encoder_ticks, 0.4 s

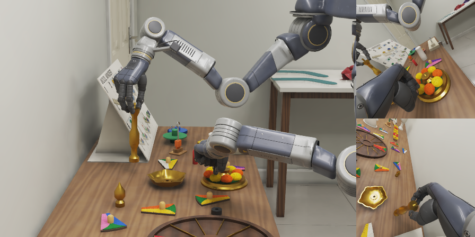R joints -5 59 13 66 18 -100 -45, 626 -132 978, 0 0 -100, 67 74 0, 22, tips 15 27 124, 24 65 125, 6 64 125, -10 42 56, -22 41 51. L joints 50 40 -81 89 90 -65 -60, 418 19 827, -6 -35 -94, -11 93 -34, 0, tips 21 -44 81, 17 -51 125, 6 -44 74, -10 -40 66, -22 -39 60. Torso joints 555. Base. Camera 716 1360 1330, -14 -96 -25, -99 14 0
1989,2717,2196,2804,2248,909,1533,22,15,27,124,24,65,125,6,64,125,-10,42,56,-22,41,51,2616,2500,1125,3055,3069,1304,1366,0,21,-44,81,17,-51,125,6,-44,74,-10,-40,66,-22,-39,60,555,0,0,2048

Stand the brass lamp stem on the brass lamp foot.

1970,2695,2167,2947,2349,743,1506,7,18,51,116,22,51,121,6,54,121,-10,42,56,-21,41,51,2613,2497,1121,3043,3060,1306,1361,0,21,-44,80,19,-35,119,6,-44,74,-10,-40,67,-23,-38,60,554,0,0,2048
